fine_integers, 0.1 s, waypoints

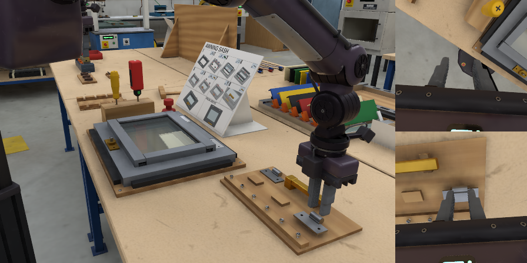R 256 -633 57, -1 0 -100, -50 -87 0, 22. L 384 245 268, 0 1 -100, -1 -100 -1, 40. Base. Camera -361 -764 452, 76 53 -37, 57 -82 0
25629,-63257,5716,30359,-8074,-118,2195,38404,24529,26778,-31363,160,33,3983,0,0,0

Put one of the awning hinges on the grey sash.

25667,-63211,5314,30314,-7963,-55,2195,38355,24563,26824,-31374,160,32,3983,1,3,2
